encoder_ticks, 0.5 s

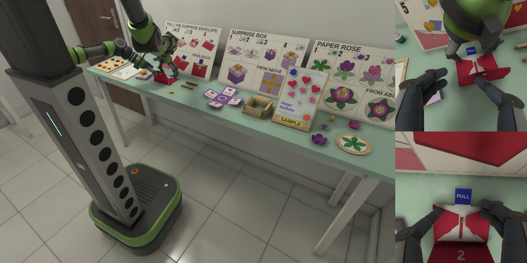R joints -21 19 58 38 -61 93, 560 16 822, 14 -3 -99, 2 -100 3, 71, tips 0 -44 146, 12 44 147, -12 43 146. L joints -13 -14 97 44 -59 47, 479 69 876, 68 -11 -72, -35 -92 -19, 50, tips 0 34 145, 12 -33 147, -12 -33 146. Torso joints 762. Base. Camera -461 -794 1446, 64 40 -65, 48 -87 -7
1808,2262,2707,2483,1353,3104,71,0,-44,146,12,44,147,-12,43,146,1902,1883,3155,2549,1379,2578,50,0,34,145,12,-33,147,-12,-33,146,762,0,0,2048

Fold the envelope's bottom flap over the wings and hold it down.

1810,2260,2738,2468,1331,3126,48,0,-32,146,12,31,147,-12,31,146,1885,1939,3038,2483,1473,2547,51,0,34,145,12,-33,147,-12,-34,147,762,0,0,2048
